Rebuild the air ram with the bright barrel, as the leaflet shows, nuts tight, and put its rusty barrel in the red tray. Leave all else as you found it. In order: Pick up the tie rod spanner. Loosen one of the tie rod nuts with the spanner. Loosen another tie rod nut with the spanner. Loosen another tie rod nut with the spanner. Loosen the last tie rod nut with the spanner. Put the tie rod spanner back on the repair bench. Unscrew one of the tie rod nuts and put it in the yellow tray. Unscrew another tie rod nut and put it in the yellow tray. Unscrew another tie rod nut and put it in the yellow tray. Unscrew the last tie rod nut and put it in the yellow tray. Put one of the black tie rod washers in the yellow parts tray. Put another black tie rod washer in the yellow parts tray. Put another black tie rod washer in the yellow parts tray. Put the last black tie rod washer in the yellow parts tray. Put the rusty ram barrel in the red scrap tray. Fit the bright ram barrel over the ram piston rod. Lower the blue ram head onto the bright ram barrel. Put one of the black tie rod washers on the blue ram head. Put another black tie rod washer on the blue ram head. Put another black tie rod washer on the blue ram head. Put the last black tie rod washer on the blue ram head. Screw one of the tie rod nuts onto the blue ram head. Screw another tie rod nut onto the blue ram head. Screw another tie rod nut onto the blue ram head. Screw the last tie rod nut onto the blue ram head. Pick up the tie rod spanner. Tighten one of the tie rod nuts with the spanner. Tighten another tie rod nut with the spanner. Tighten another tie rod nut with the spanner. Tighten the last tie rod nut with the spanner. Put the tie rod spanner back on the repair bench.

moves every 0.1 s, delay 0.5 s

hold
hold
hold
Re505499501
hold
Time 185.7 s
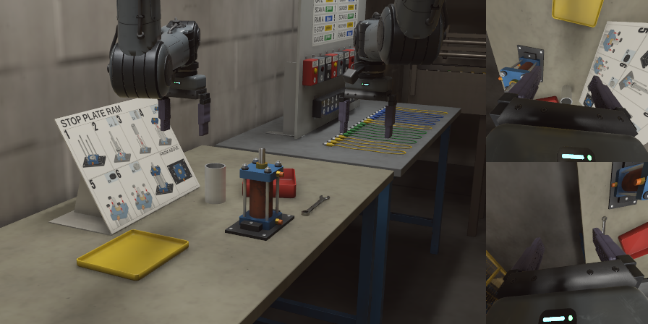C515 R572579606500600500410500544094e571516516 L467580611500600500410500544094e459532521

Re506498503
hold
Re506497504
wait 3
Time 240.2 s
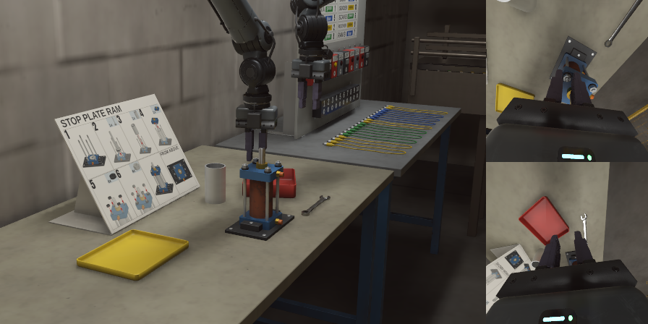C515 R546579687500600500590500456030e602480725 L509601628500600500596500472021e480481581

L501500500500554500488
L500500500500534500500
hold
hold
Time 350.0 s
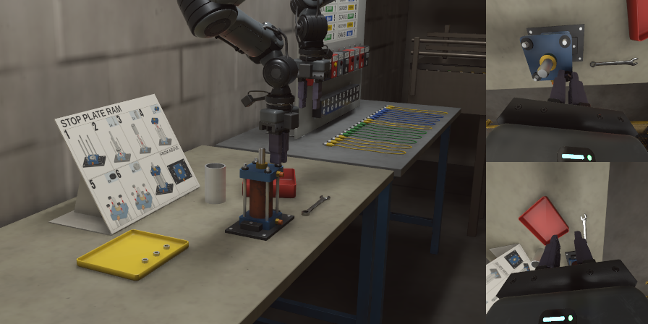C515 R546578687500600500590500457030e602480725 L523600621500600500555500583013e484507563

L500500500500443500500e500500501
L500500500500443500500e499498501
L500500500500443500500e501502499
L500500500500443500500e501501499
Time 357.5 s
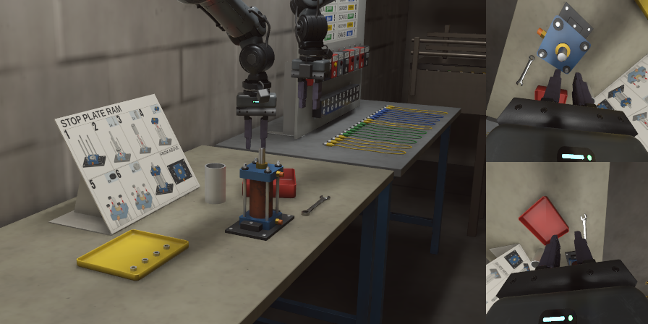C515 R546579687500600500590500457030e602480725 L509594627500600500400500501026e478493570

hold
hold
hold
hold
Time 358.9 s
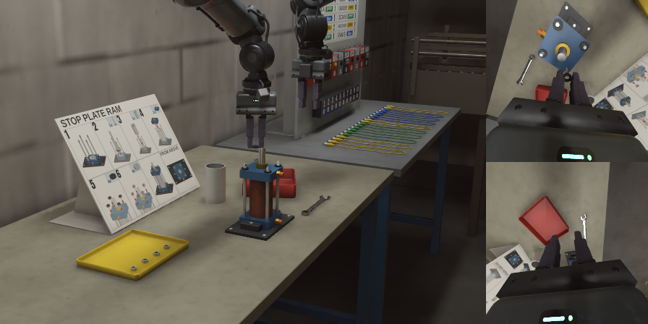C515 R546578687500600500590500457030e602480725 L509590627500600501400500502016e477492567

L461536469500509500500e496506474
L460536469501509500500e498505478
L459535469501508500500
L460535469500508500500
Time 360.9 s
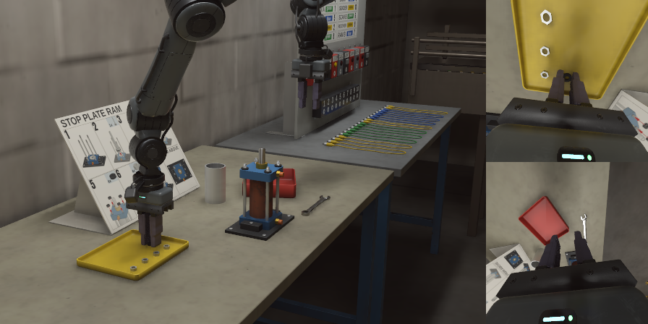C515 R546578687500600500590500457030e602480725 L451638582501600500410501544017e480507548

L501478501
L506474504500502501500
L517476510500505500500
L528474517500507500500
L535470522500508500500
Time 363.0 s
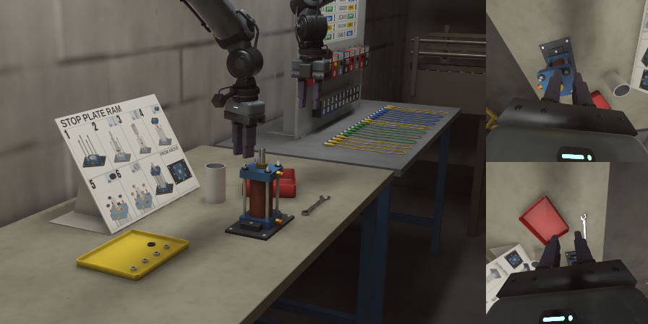C515 R546578687500600500590500457030e602480725 L502595614499600501437499578025e470486558

hold
hold
hold
hold
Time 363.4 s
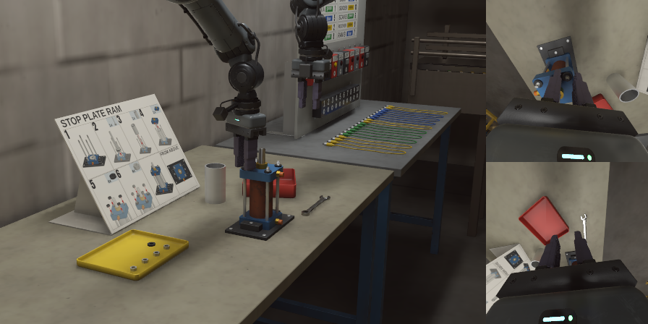C515 R546578687500600500590500457030e602480725 L503602614500600500437500578025e473491560

hold
L500491500
L499482500
L496480498
L492485494499498499500
L482494486499496499500e491490485
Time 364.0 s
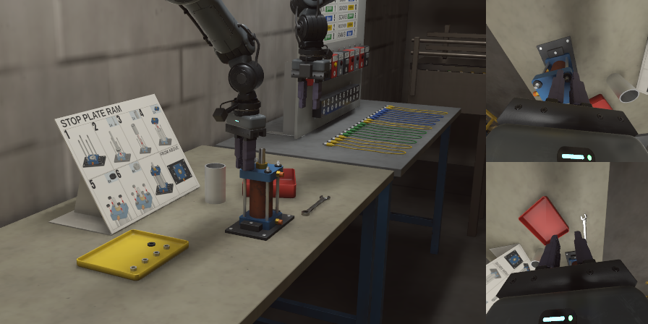C515 R546578687500600500590500457030e602480725 L503602614500600500437499578016e473491560

L471505478500494500500e491494476
L462517472500492500500e493501469
L458525469500491500500e495504468
L457529469501491500500e498507471
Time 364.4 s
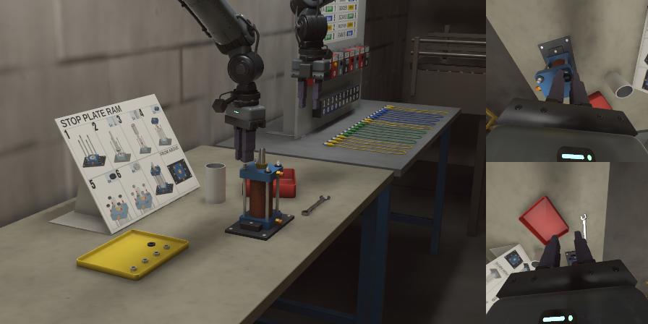C515 R546578687500600500590500457030e602480726 L502596614500600501437499578016e471488558

L458531469501491500500e501510475
L458532469500490500500e503511480
L457532469500490501500e504512485
L457532469500491501500e505512490
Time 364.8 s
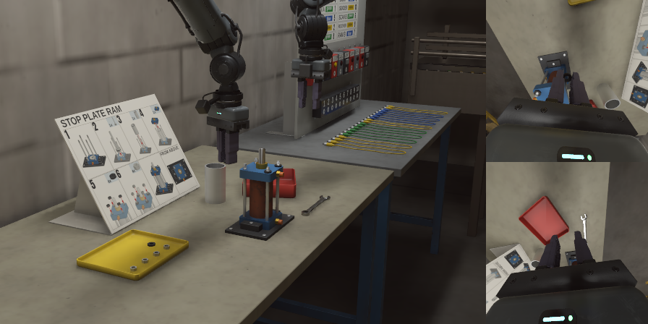C515 R546578687500600500590500457030e602480725 L490598605500600500430500572016e467486549

L459532469500491500500
L461529472500491500500
L465527475500492501500
L476525484501494501500
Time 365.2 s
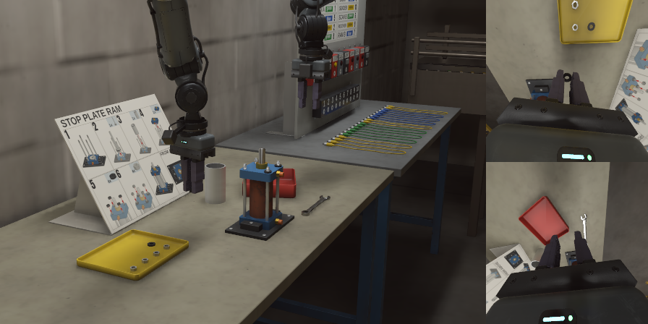C515 R546578687500600500590500457030e602480725 L472611591501600500420501561016e468490538

L488524491
L496520497
L499515500500499501510
L499508500499499500509
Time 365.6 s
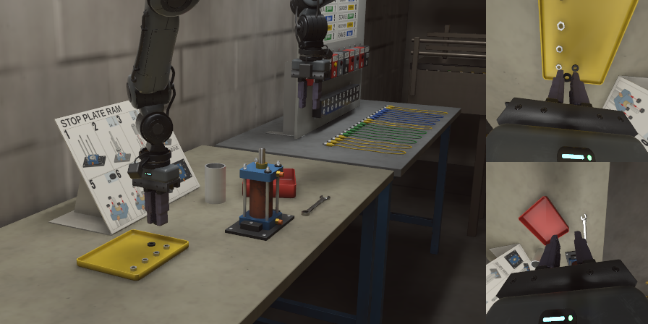C515 R546578687500600500590500457030e602480725 L453625577501600500413501549016e471497535

L500502500
hold
hold
hold
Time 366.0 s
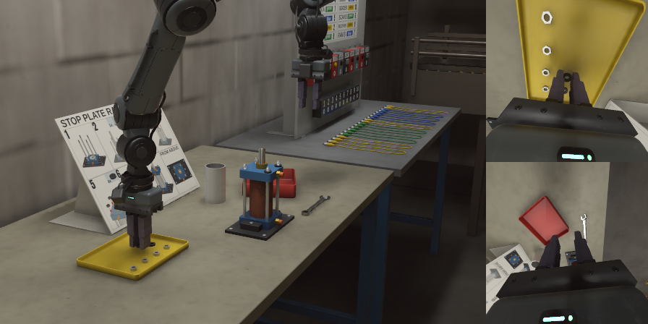C515 R546578687500600500590500457030e602480725 L446636572500600501410500544016e476505540

hold
hold
L500489500
L502478501
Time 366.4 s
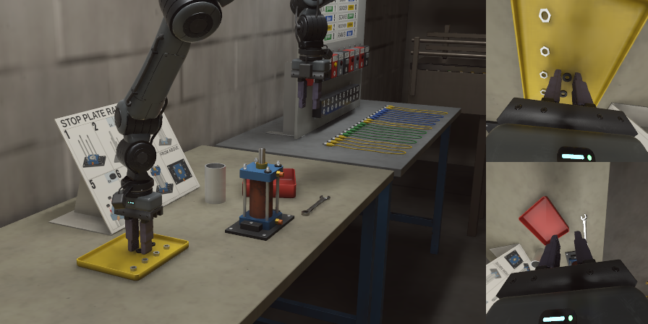C515 R546578687500600500590500457030e602480725 L446638572500600500410500543026e478507542

L507475504500499501500
L519478509500497500500
L532477516501494499500e490483486
L539473520500492500500
L544471521500492500500
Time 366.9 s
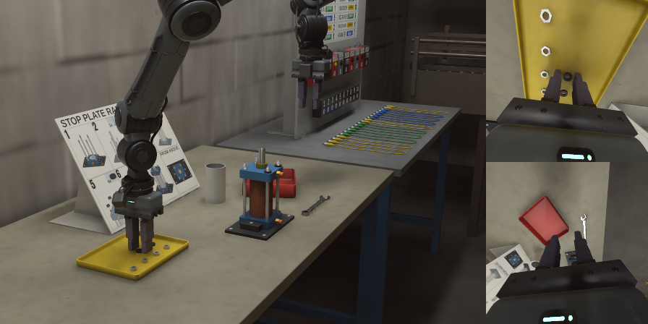C515 R546578687500600500590500457030e602480725 L447636572500600500410501544025e477505541

L546471522500492499500
L546471522500492499500
L545470523500492500500e498496507
L546470523500492500500e498497513
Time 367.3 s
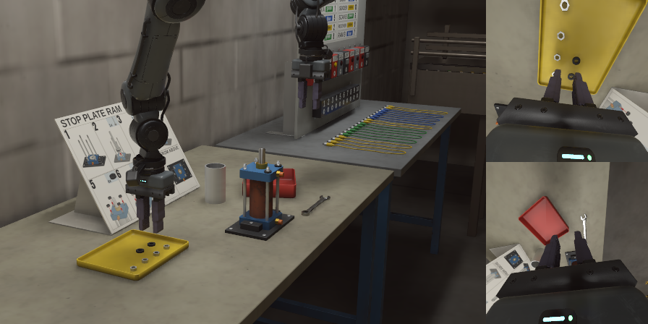C515 R546578687500600500590500457030e602480725 L454625576500600500408500539025e471497532

L546472523500492499500
L547474523499491499500
L548476523499491500500
L548482524500492500500
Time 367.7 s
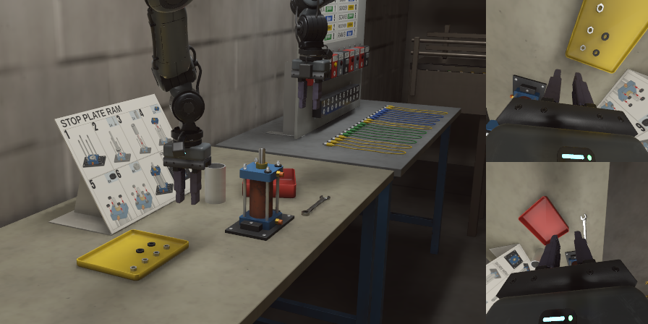C515 R546578687500600500590500457030e602480725 L474612586500600500404500527025e469494529

L545489522500493500500e511510534
L535496517500494500500e510508529
L524502512500496499500
L512511505
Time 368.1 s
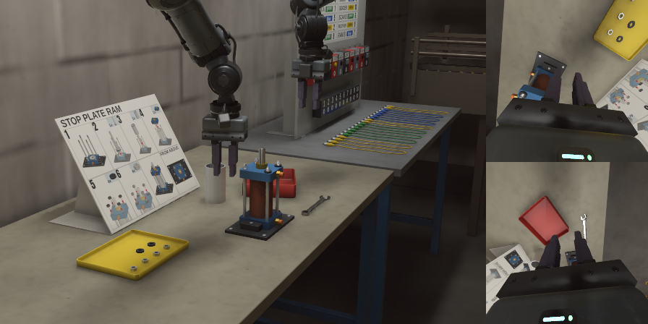C515 R546579687500600500590500457030e602480725 L494599596500600500401500514025e469494536

L503517502
L500519500
L500516499500500500487
L500509500
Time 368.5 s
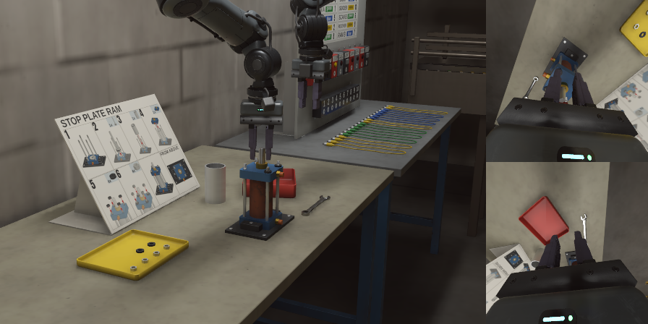C515 R546578687500600500590500457030e602480725 L513593606499600501400499503025e473498550

hold
hold
hold
hold
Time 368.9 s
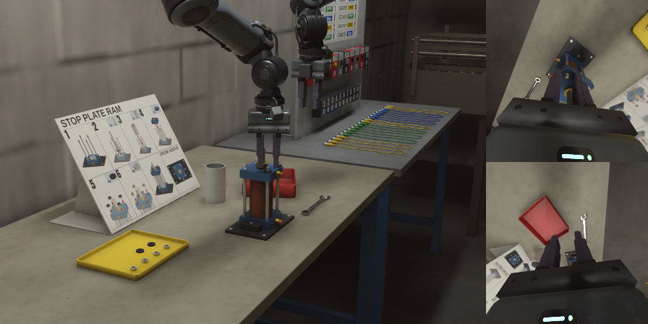C515 R546578687500600500590500457030e602480725 L516600607500600500400500502025e476502552

L500491500
L499482499
L496480498
L492484495500501500500
L479493488500503500500
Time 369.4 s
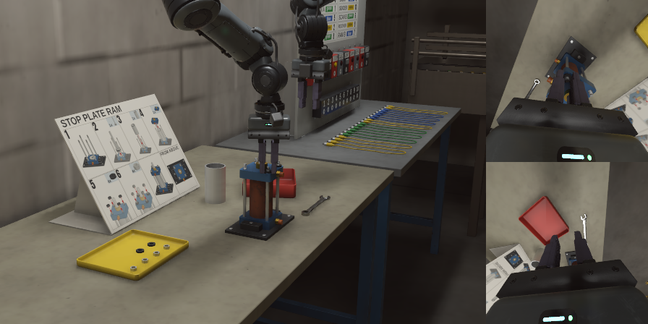C515 R546578687500600500590500457030e602480725 L516602607500600500400500502016e477503552

L466502480500505500500
L456510474500507500500e488486467
L452517471500508500500e490486466
L450522471500508500500
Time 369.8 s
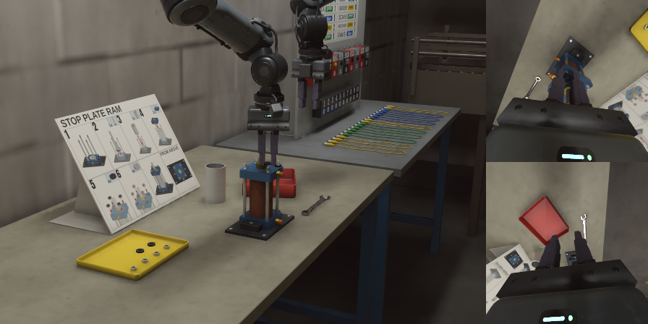C515 R546578687500600500590500457030e602480725 L516596607500600500400500502016e475500551

L452526471500508500500
L453528472500508500500
L453528472500508500500
L452528473501509501500e500499490
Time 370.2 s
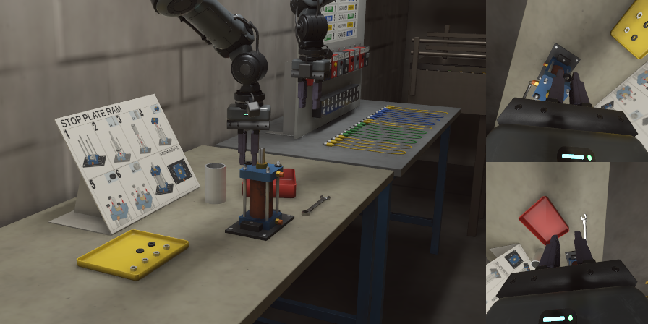C515 R546578687500600500590500457030e602480725 L502596599500600500400500509016e470495540

L452528472501509501500e500500496
L452527473500508500500
L454527473500508500500
L456526475500507501500
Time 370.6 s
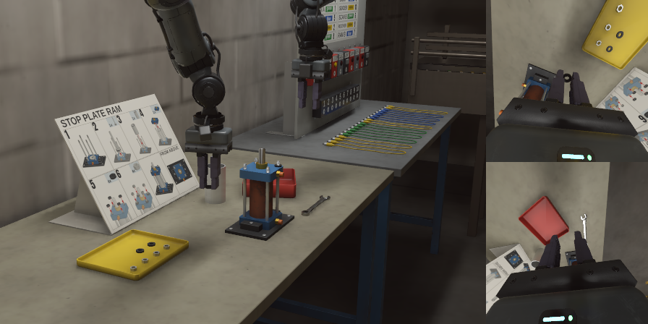C515 R546578687500600500590500457030e602480725 L481607586500600500402500522016e469493528

L461524477500506501500
L474523484500505500500
L486523491
L495520497500501501500
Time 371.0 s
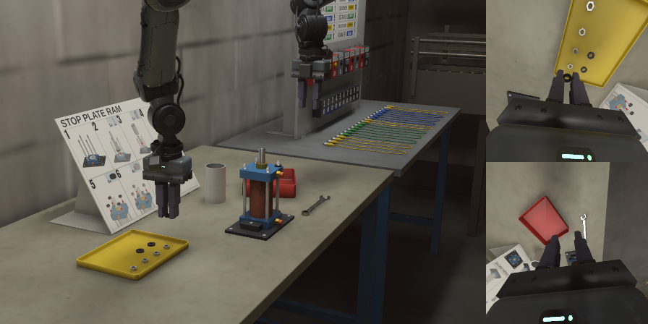C515 R546578687500600500590500457030e602480725 L459620573500600500406500534016e470494526

L499515500500500501510
L499508500500500501509
hold
hold
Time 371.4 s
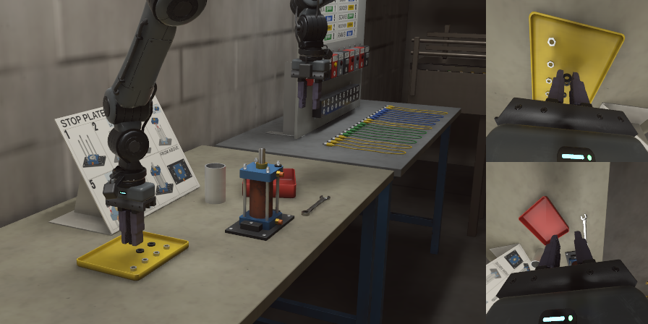C515 R546578687500600500590500457030e602480725 L443631564501600500410500543016e473501532

hold
hold
hold
hold
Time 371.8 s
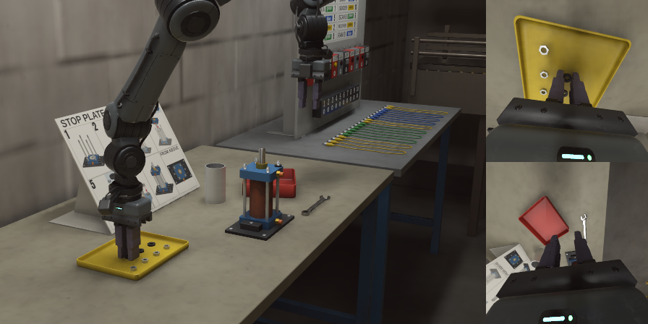C515 R546578687500600500590500457030e602480725 L442638563500600500410500544016e477507537

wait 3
L500489500
L502478501
L508475505500501500500
L518478512500503499500e488480489
L530477522500505499500e489480493
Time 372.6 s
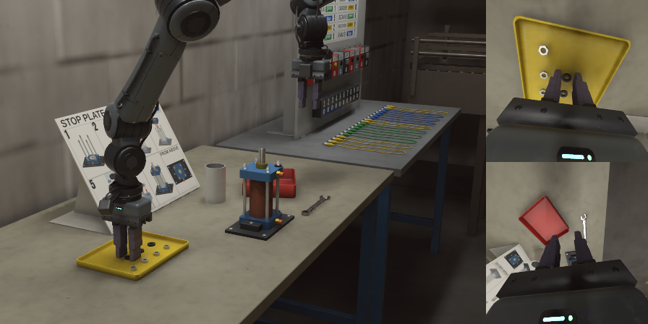C515 R546578687500600500590500457030e602480725 L442638563500600500410499544025e477507537

L537474527500506500500e490482495
L542472528500506500500
L542471530500506499500
L542470531500507499500
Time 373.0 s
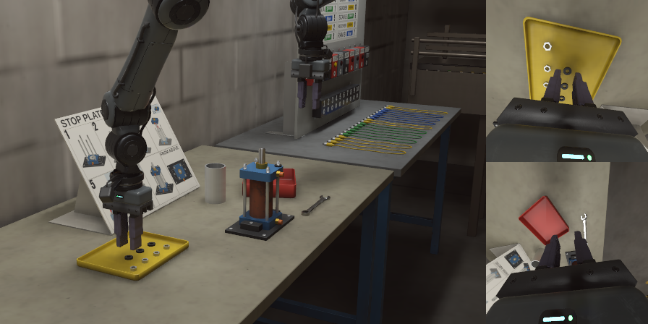C515 R546578687500600500590500457030e602480725 L443630564499600500410499545025e473500530

L543471530499507500500
L543471530499507500500e496492519
L543471530500507499500e497492523
L542471530500506499500e499494526
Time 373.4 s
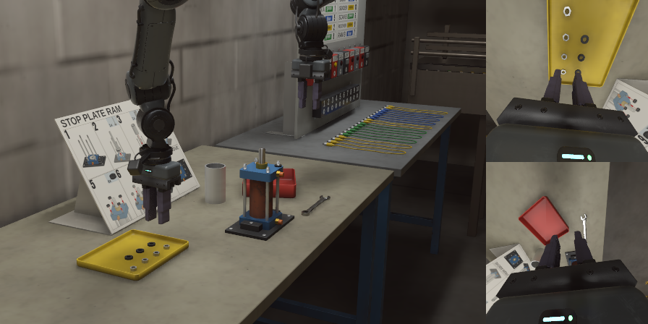C515 R546579687500600500590500457030e602480725 L458619575499600500415499552025e468492527

L542471530500506500500e501495530
L543472531500507500500e503497534
L544474531500507499500e506497539
L545480532499507499500
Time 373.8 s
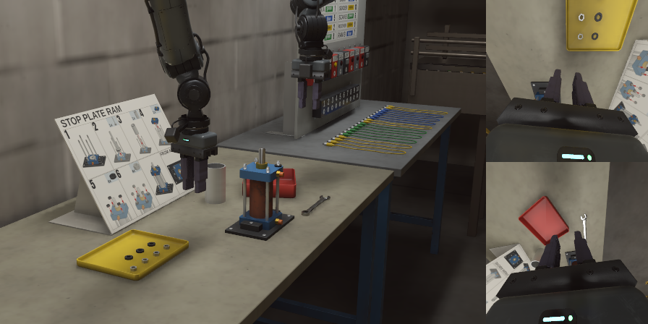C515 R546579687500600500590500457030e602480725 L477605588499600500421500561025e466488532

L545487532499507500500
L543494530500506500500
L536501525500505500500
L524513517500503500500
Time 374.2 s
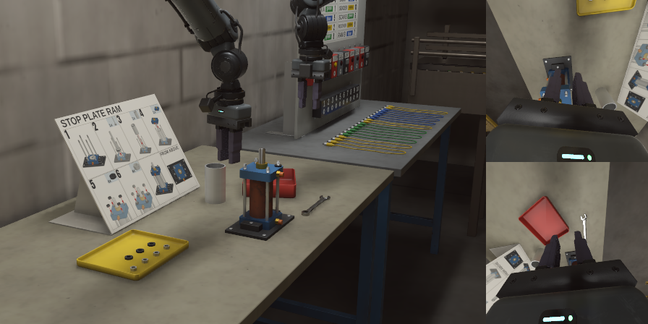C515 R546578687500600500590500457030e602480725 L496592602500600500427499568025e467485545

L514523510
L505527503500501500500
L501526500
L499522500e505509501
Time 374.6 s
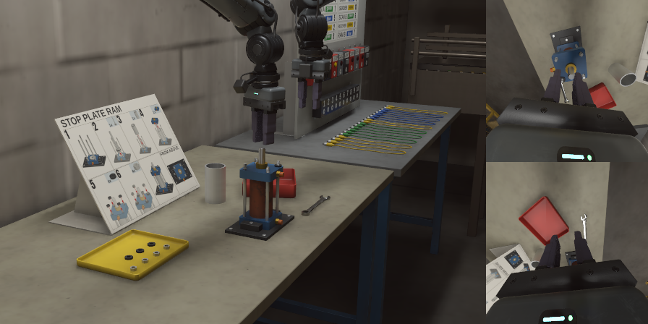C515 R546578687500600500590500457030e602480725 L516586616500600500434500576025e473487564

L500517500500500500487e504506501
L500509500e502503500
hold
hold
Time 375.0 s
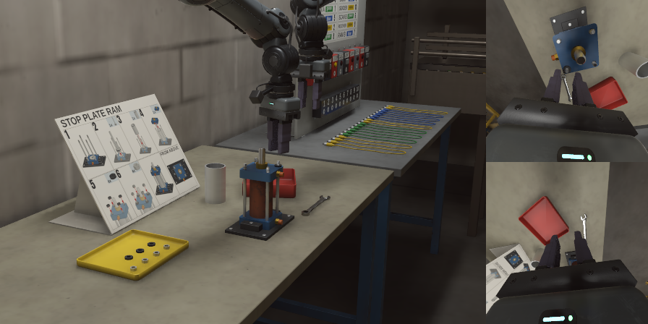C515 R546578687500600500590500457030e602480725 L523595621500600500437500578025e479493571

hold
hold
hold
hold
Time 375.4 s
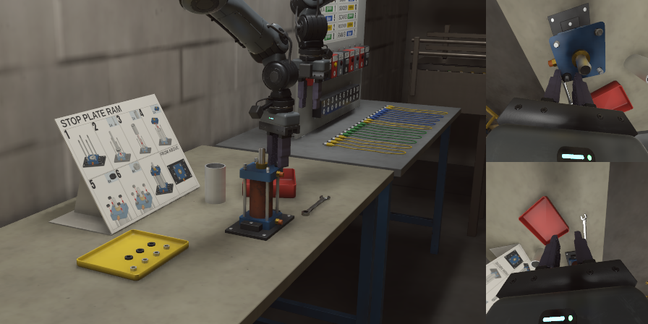C515 R546578687500600500590500457030e602480725 L523602621500600500437500578025e481496572

L500490500
L500480500
L499470500
L497466498
L488473491500502500500
L479485483500504500500
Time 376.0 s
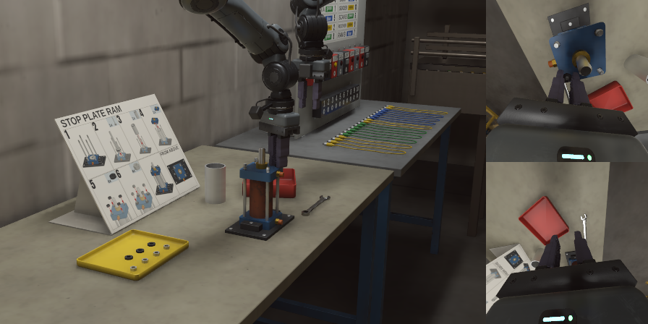C515 R546578687500600500590500457030e602480725 L523602621500600500437500578016e481496572

L467496473500506500500e479484469
L457504467500507500500
L453513464500508499500
L454520463500509499500
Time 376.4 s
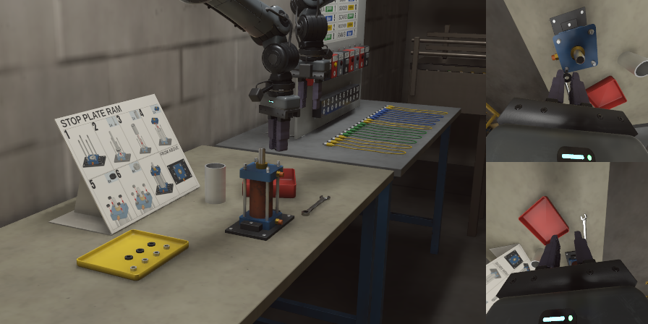C515 R546578687500600500590500457030e602480725 L522590621500600500437500578016e477491571

L455525464500509500500
L455528465500508501500
L456529466500508500500e497498472
L456528466500509500500
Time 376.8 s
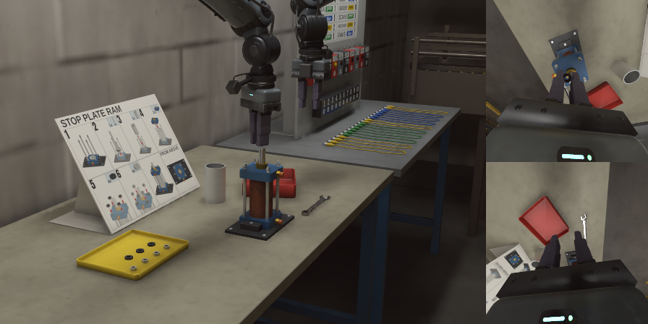C515 R546578687500600500590500457030e602480725 L508587610499600500444499583016e469484557

L455527466500509501500e502507472
L456528465500508500500e505512474
L456529465501508500500e506513479
L455528466501509501500e507515484
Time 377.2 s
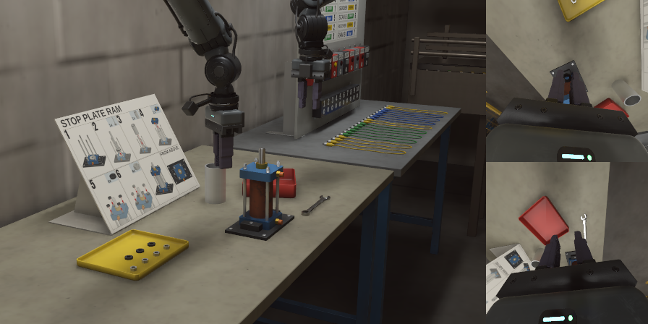C515 R546578687500600500590500457030e602480725 L488597594500600500455500589016e465483539

L456528466500509501500e508516491
L457528466500509500500e509518497
L459526468500508500500
L464524471500507501500
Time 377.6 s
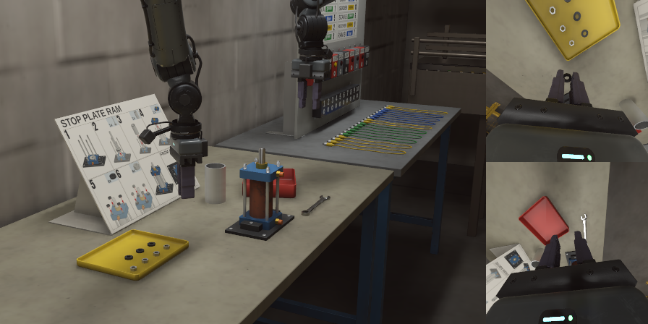C515 R546578687500600500590500457030e602480726 L469610578501600499467501594016e466486528

L474524481500505501500
L486523490
L495520497500501501500
L498515499500501501510
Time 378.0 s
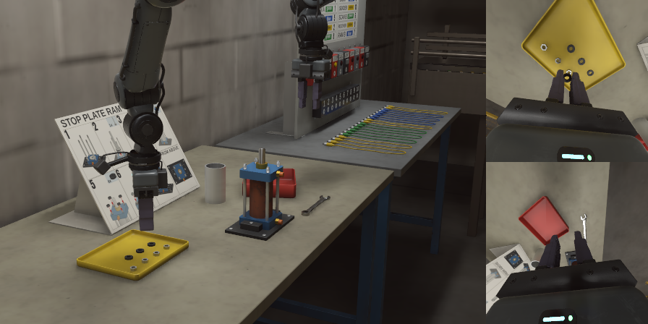C515 R546578687500600500590500457030e602480725 L449623563501600500481500598016e469493524

L500508499500500500509
hold
L499500500
hold
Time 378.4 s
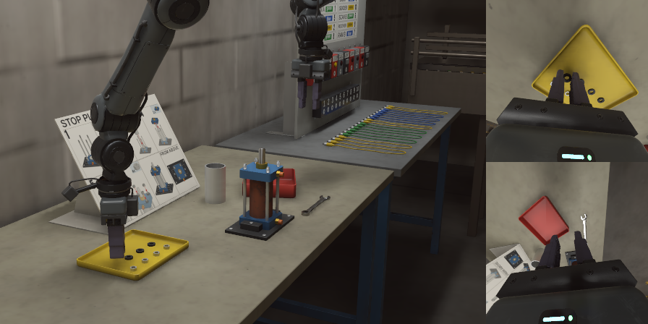C515 R546578687500600500590500457030e602480725 L438634554501600500488500599016e474502531

L500500501
hold
hold
L500488500
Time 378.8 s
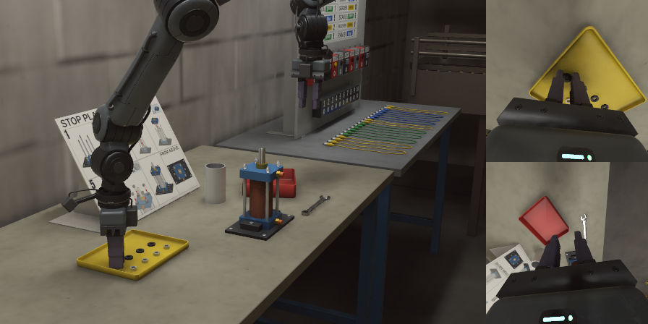C515 R546578687500600500590500457030e602480725 L437638553500600500488500599025e477507534

L502476502500501500540
L508474506499502500540
L520478516500504500540
L531477526500507500540
L538472531500508500540
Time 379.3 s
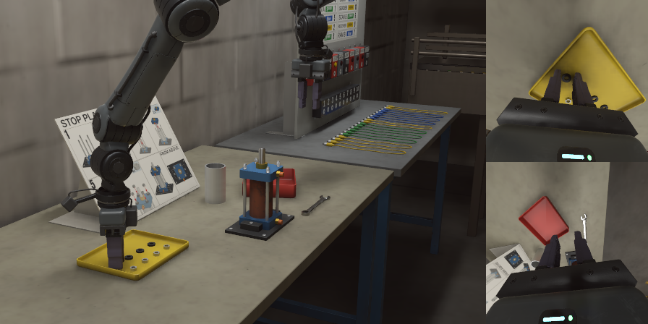C515 R546578687500600500590500457030e602480725 L437638553500600500488500599025e477507534

L541470535500509499540e490479501
L543471535500509499538
L543471536500509499500
L543471535500509499500
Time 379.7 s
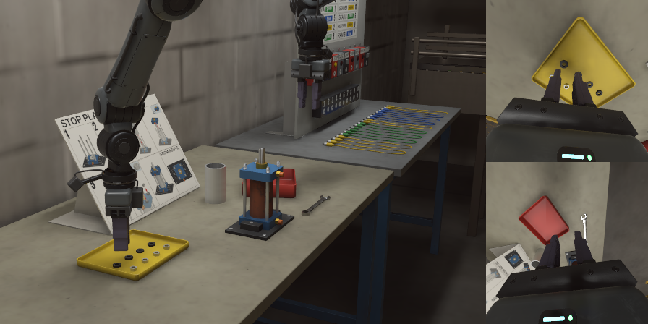C515 R546578687500600500590500457030e602480725 L442628557500600500492500600028e471496526

L542470535500510500500
L542470535499510500500
L542471535499509499500e497491530
L542471536500509499500e499492535
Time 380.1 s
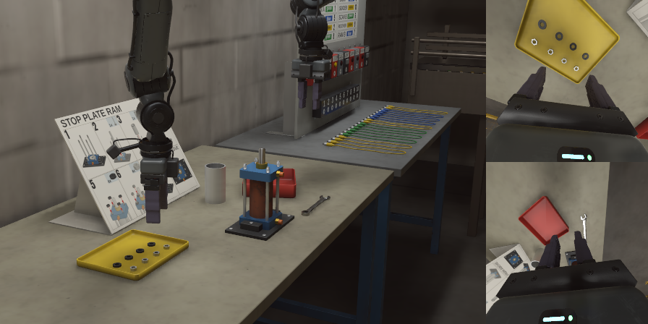C515 R546579687500600500590500457030e602480725 L459615572499600500505500600086e467487525

L543472536500509500500e502494538
L544475537500509500500e506496544
L544482537500509500500
L543490535500509500500
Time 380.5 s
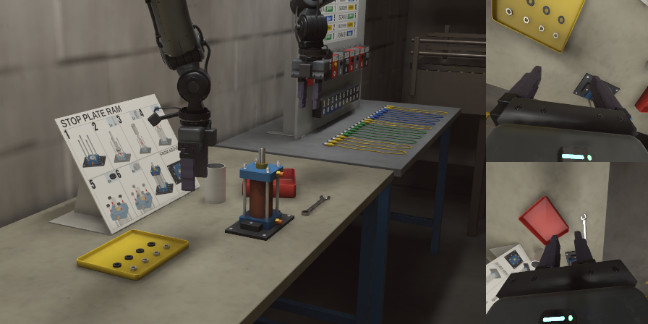C515 R546578687500600500590500457030e602480725 L478601588499600500520500598094e465484532

L535501528499507499500
L524512520499504499500
L512527510500502500500
L505538503
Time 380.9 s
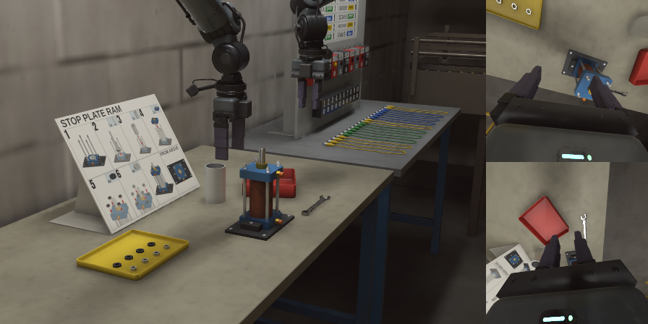C515 R546578687500600500590500457030e602480725 L497589604499600500533500594094e466480549

L501536500
L499528500
L499523500
L500519500501500500476
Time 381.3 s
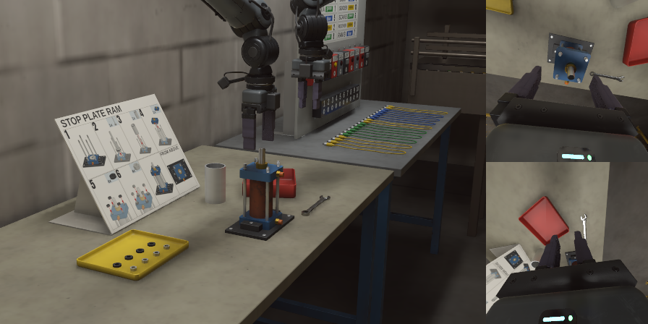C515 R546578687500600500590500457030e602480725 L512589617500600499543501590094e472484566

L500511500
hold
L500500500500500500500
hold
